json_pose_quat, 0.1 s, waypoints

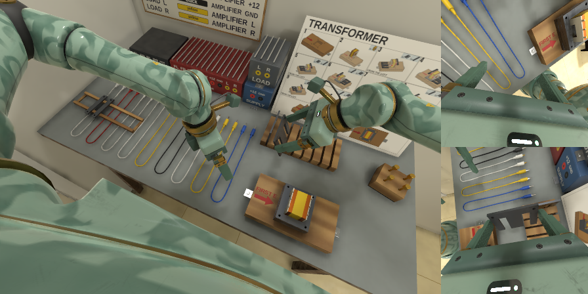R 480 3 127, -1 60 -80, 100 1 0, 96. L 347 134 109, 1 -32 -95, -69 -69 23, 110. Base. Head 25 60. Camera 128 29 575, 46 22 -86, 43 -90 0
{"right": {"position": [0.480, 0.003, 0.127], "rotation": [0.224, -0.667, -0.675, -0.221], "gripper": 0.096}, "left": {"position": [0.347, 0.134, 0.109], "rotation": [0.149, 0.916, -0.367, 0.063], "gripper": 0.110}, "base": [0.000, 0.000, 0.000], "head": [0.442, 1.039]}

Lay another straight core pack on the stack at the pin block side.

{"right": {"position": [0.413, 0.005, 0.127], "rotation": [0.071, -0.701, -0.707, -0.067], "gripper": 0.085}, "left": {"position": [0.353, 0.237, 0.109], "rotation": [0.125, 0.983, -0.131, 0.018]}, "head": [0.444, 1.037]}
